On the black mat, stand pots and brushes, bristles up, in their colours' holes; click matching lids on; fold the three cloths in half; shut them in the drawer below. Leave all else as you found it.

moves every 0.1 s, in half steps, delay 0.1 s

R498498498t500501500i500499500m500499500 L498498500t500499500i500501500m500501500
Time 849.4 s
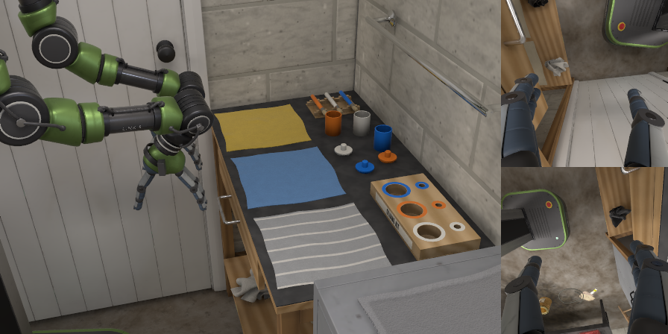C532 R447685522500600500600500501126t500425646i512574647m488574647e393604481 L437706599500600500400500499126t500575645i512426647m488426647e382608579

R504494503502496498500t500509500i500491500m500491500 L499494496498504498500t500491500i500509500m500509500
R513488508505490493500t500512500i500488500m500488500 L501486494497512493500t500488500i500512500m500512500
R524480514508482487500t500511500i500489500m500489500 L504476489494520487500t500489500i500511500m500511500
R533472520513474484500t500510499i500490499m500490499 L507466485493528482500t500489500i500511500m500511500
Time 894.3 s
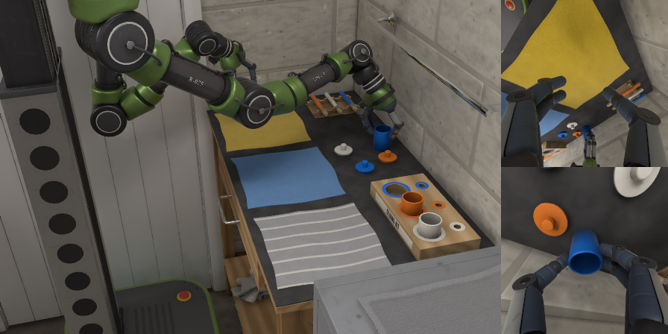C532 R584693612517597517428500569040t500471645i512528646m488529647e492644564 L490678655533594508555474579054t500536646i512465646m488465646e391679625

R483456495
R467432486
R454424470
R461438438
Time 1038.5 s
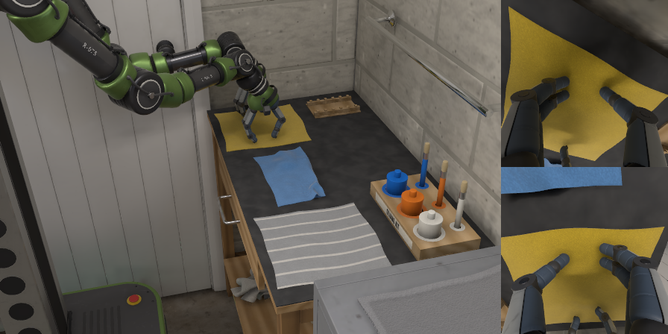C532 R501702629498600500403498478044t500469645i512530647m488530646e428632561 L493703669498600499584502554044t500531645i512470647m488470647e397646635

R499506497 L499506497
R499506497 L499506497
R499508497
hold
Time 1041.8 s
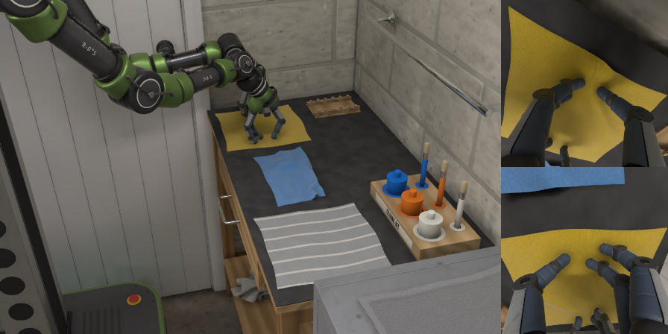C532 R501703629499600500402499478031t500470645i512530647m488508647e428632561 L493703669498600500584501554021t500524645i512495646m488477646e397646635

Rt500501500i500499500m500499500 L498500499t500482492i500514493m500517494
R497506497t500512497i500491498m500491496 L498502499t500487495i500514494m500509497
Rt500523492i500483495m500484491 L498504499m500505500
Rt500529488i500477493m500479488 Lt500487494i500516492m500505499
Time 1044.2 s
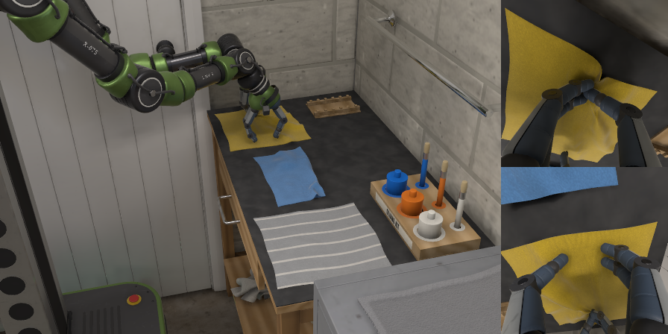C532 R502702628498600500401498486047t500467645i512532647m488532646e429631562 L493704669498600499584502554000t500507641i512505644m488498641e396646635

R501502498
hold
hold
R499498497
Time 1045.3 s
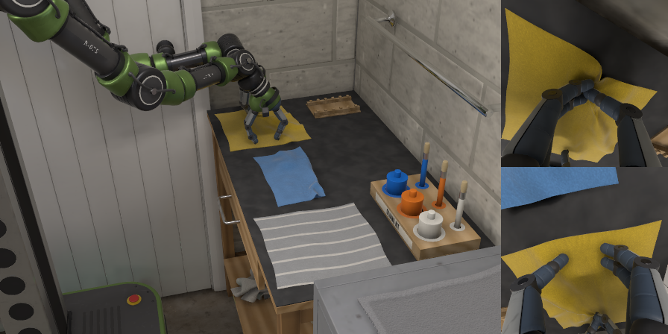C532 R503703628499600499401499490047t500468645i512531647m488532646e429630563 L493704669498600499584502554000t500507641i512505644m488498641e397646635

R499508497
Rm500499500
hold
Rt500500501
hold
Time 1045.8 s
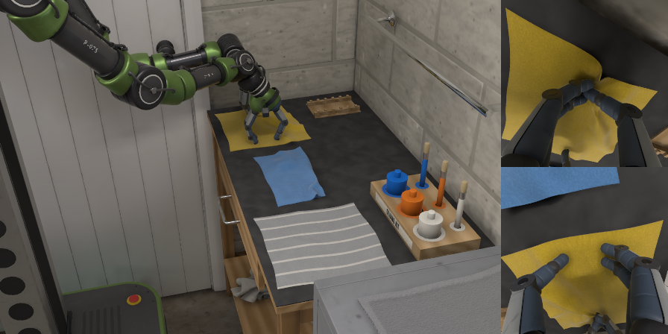C532 R503703628500600499401500490046t500468645i512532647m488532646e430630563 L493704669498600499584502554000t500507641i512505644m488498641e397646635

R496506498i500498500
R496506498
hold
Rm500498501
hold
Rm500498500
Rt500501500i500497500m500497500
Rt500505500i500494500m500494500
hold
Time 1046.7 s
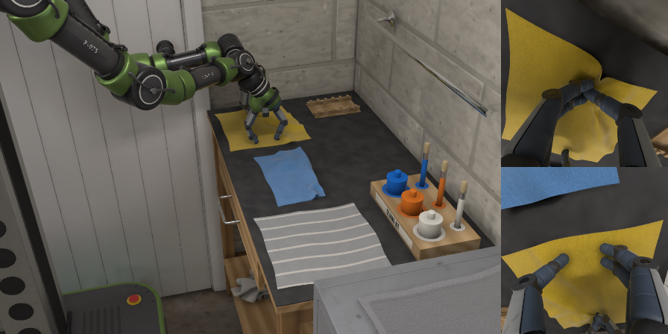C532 R503703628500600499401500490045t500468646i512530647m488531647e430630563 L493704669498600499584502554000t500507641i512505644m488498641e397646635

Rt500505500i500495500
R497506497t500506500i500495500m500499500
Rt500501499i500495500m500499499
Ri500495500
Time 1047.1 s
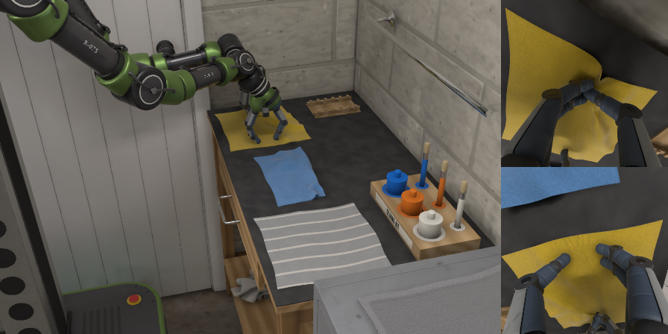C532 R503703628500600500401500489039t500471646i512523647m488531647e430630563 L493704669498600499584502554000t500507641i512505644m488498641e397646635

Ri500495500
Ri500495500
Rt500499500i500495500
Rt500501500i500499499
R499506497t500512497i500490497m500491498
Rt500523493i500482494m500482496
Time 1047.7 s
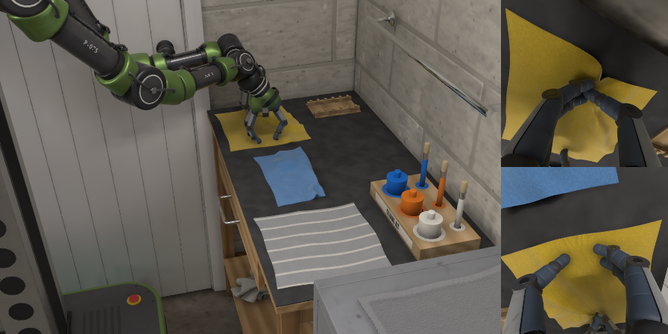C532 R503703628499600499401499490036t500471645i512520646m488529646e430630563 L493704669498600499584502554000t500507641i512505644m488498641e397646635

Rt500528489i500478492m500478494
Rt500522491i500482493m500480494
R499502497t500514494i500487495m500485495
R499502497t500511497i500487496m500490498
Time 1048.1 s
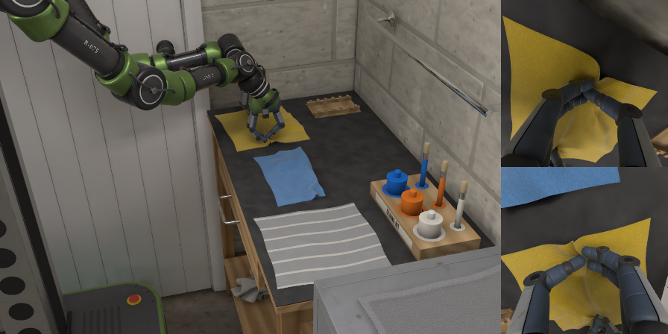C532 R503704628499600499401499490000t500494637i512505641m488509641e430630563 L493704669498600499584502554000t500507641i512505644m488498641e397646635

R499504497
R499506497t500512495i500485494m500493498
Rt500513494i500484494m500491497
hold
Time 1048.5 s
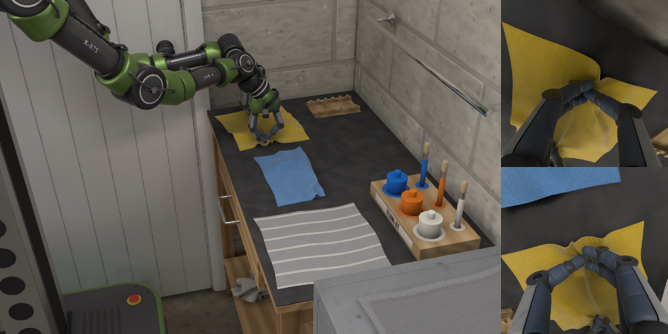C532 R503704628499600499401499490000t500494639i512505643m488506642e430630563 L493704669498600499584502554000t500507641i512505644m488498641e397646635

Ri500483493
Rt500514493m500490496
R499506497i500482493
Rt500515493
Ri500482492
R499506497t500516492m500490495
Rm500489495
Ri500481491
Rt500516491
R499506497
hold
R499504497
hold
R499506497
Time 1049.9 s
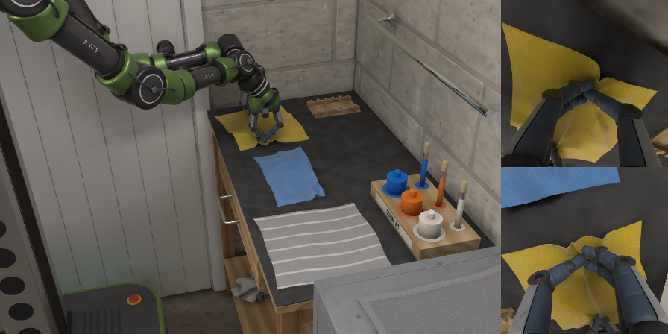C532 R503704628499600499401499490000t500494641i512504644m488506643e430630563 L493704669498600499584502554000t500507641i512505644m488498641e397646635

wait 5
Rt500516492i500482492
Rt500505497i500494497m500499498
Rt500487503i500514501m500514502
Rt500475504i500521502m500524503
Rt500472505i500528503m500525504
Rt500475504i500528503m500521503
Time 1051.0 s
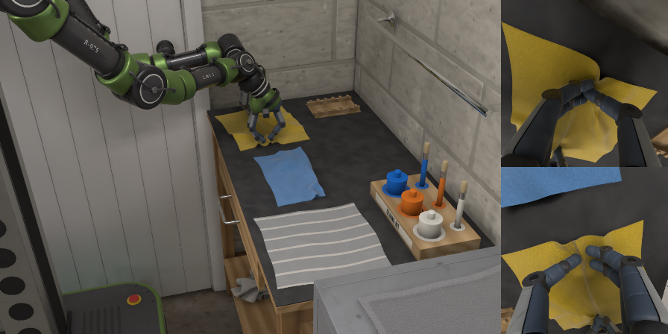C532 R503704628500600499401499490016t500483643i512514644m488518644e430630563 L493704669498600499584502554000t500507641i512505644m488498641e397646635

Rt500480502i500524501m500516502
Rt500484501i500519500m500513501
Ri500515500m500511501
R496506494m500510501
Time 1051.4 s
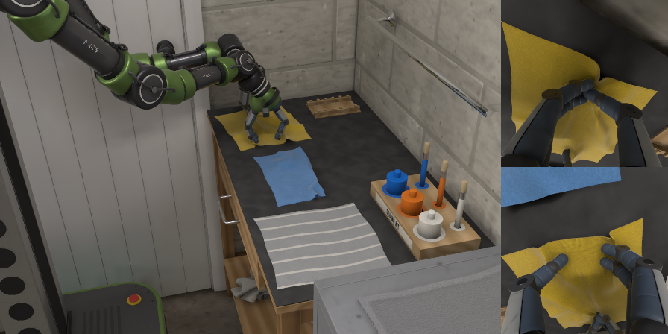C532 R503703629500600500401500490053t500463645i512535645m488532646e430630563 L493704669498600499584502554000t500507641i512505644m488498641e397646635

Rt500505500i500499501m500498500
Rt500518497i500487500m500489499
Rt500529493i500478497m500480496
Rt500529490i500475495m500478494
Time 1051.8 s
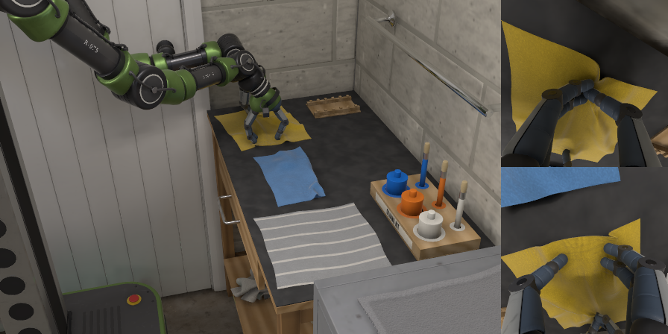C532 R502703628499600499401499490034t500476643i512531646m488525645e430630563 L493704669498600499584502554000t500507641i512505644m488498641e397646635

Rt500517495i500480496m500485496
Rt500482506i500509503m500514504
Ri500517504m500520505
R496500498t500479506i500519504m500518504
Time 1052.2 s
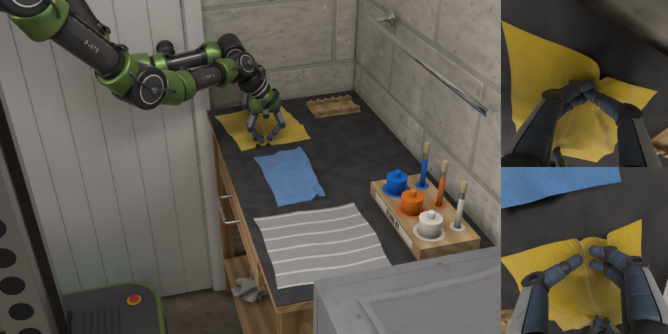C532 R503704628499600499401499490017t500483642i512518644m488517644e430630563 L493704669498600499584502554000t500507641i512505644m488498641e397646635

R494506498t500487502i500515502m500513502
R497508497t500489502i500511502m500510502
Rt500489502m500509502
R497506497t500490502i500509502m500509502
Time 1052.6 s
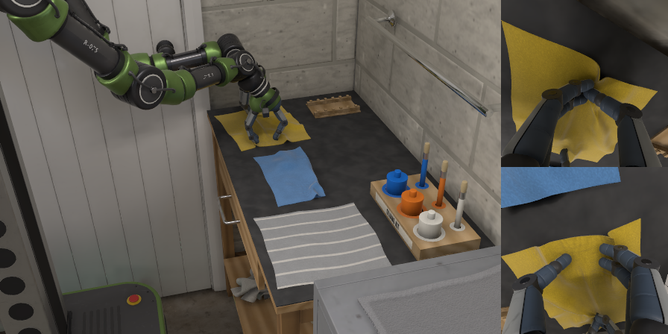C532 R503703628500600500401500490040t500472644i512530646m488529646e430630563 L493704669498600499584502554000t500507641i512505644m488498641e397646635

Rt500489502
Rm500509501
Rt500491501
R495508496
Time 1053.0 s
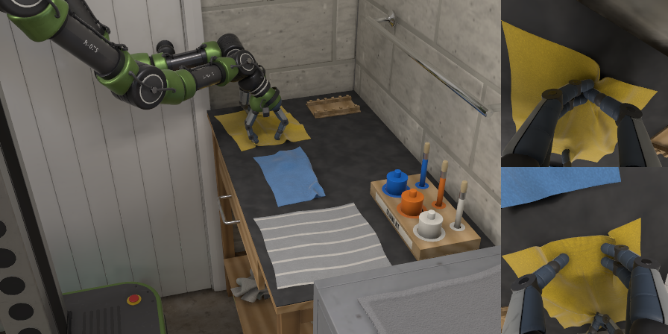C532 R503703628500600500401500490048t500468646i512532647m488533647e430630563 L493704669498600499584502554000t500507641i512505644m488498641e397646635

Rm500505501
Rt500497500i500506501
Rt500504500m500503501
R493502495t500505500i500505501
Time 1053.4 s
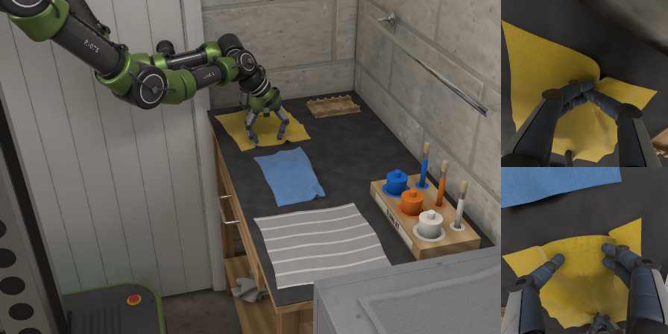C532 R503703628499600500401499490054t500462646i512533647m488534647e430630563 L493704669498600499584502554000t500507641i512505644m488498641e397646635

R493496495t500506500i500504501m500502501
R497492497t500506499
R506490500500502500500t500503499i500502500m500501500
R514490502i500499499m500497499
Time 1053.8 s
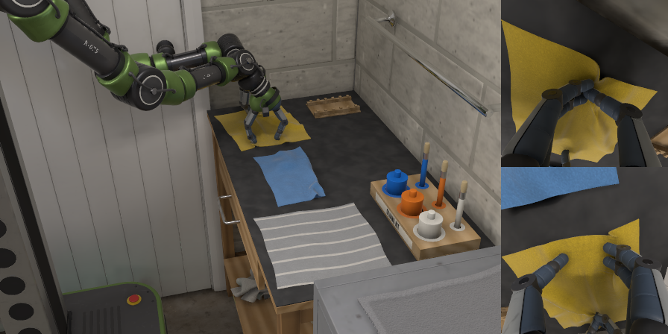C532 R503702628499600499401499490050t500468646i512536648m488536648e430630563 L493704669498600499584502554000t500507641i512505644m488498641e397646635

R521494502i500496499m500496499
R521500502i500496499
R521504502i500496500
R515504500i500498500
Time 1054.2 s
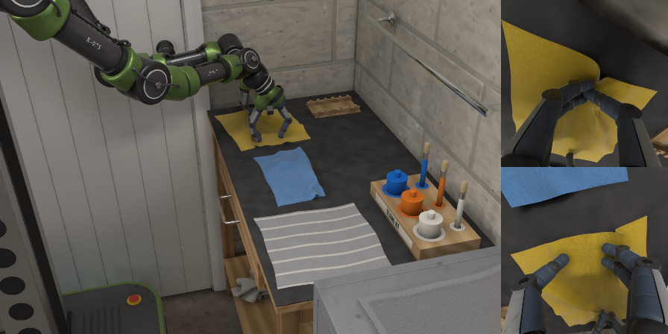C532 R506702629499600499400499490047t500468645i512533647m488532647e432627565 L493704669498600499584502554000t500507641i512505644m488498641e397646635

Rm500499500
R503500499
hold
hold
